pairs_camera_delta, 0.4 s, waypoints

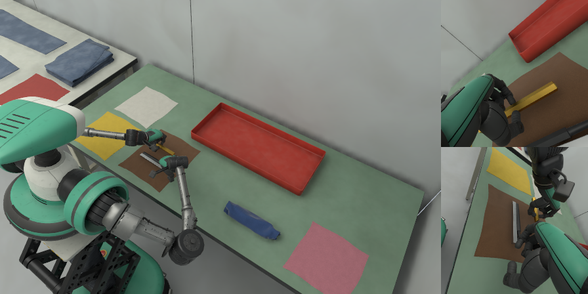R -233 125 1469, -2 66 76, -53 -65 55, 15, tips 17 26 106, 17 68 108, 6 44 74, -10 40 66, -21 39 59. L -292 -2 1620, 8 55 83, -55 72 -42, 5, tips 18 -32 107, 18 -59 108, 6 -45 62, -10 -43 55, -22 -42 51. Base. Camera 1274, 3 -65 -76

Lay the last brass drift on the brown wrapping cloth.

R: position x=+0 y=+0 z=+0 grip=+1 thumb thumb_x=+0 thumb_y=+0 thumb_z=+0 index index_x=+0 index_y=-1 index_z=+0 middle middle_x=+0 middle_y=+0 middle_z=+0 ring ring_x=+0 ring_y=+0 ring_z=+0 little little_x=+0 little_y=+0 little_z=+0 | L: position x=-16 y=+32 z=-27 rotation rx=+1.4 ry=+1.4 rz=+0.1 grip=-5 thumb thumb_x=-1 thumb_y=-6 thumb_z=-4 index index_x=+2 index_y=+10 index_z=-7 middle middle_x=+0 middle_y=+0 middle_z=+0 ring ring_x=+0 ring_y=+0 ring_z=+0 little little_x=+0 little_y=+0 little_z=+0 | base forward=+0 left=+0 turn_left=+0.0
